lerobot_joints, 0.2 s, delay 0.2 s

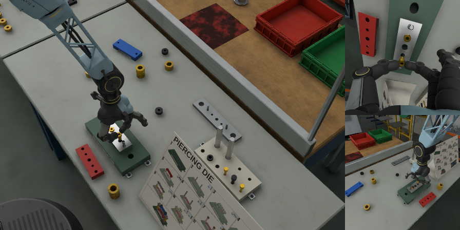R joints -2 33 -4 128 -9 20 -14, 563 -33 946, 0 -9 -100, 93 37 -3, 11, tips 0 -20 158, 30 96 176, 0 14 160, -30 96 176. Torso joints 607. Base. Camera 389 -820 2118, 26 54 -80, 90 -43 0
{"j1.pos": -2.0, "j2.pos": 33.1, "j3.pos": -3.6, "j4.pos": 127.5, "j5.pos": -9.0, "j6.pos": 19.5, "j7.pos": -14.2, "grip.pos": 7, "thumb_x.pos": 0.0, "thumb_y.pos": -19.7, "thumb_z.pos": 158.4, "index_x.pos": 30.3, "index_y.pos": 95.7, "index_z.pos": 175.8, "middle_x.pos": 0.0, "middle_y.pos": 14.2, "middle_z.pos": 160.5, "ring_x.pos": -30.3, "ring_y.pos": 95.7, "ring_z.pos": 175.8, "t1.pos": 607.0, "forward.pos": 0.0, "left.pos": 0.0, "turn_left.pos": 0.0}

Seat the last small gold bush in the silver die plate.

{"j1.pos": -2.0, "j2.pos": 33.4, "j3.pos": -3.5, "j4.pos": 127.5, "j5.pos": -8.9, "j6.pos": 19.2, "j7.pos": -14.2, "grip.pos": 0, "thumb_x.pos": 0.0, "thumb_y.pos": -13.7, "thumb_z.pos": 155.3, "index_x.pos": 30.3, "index_y.pos": 95.3, "index_z.pos": 176.0, "middle_x.pos": 0.0, "middle_y.pos": 5.3, "middle_z.pos": 156.2, "ring_x.pos": -30.3, "ring_y.pos": 95.3, "ring_z.pos": 176.0, "t1.pos": 607.1, "forward.pos": 0.0, "left.pos": 0.0, "turn_left.pos": 0.0}
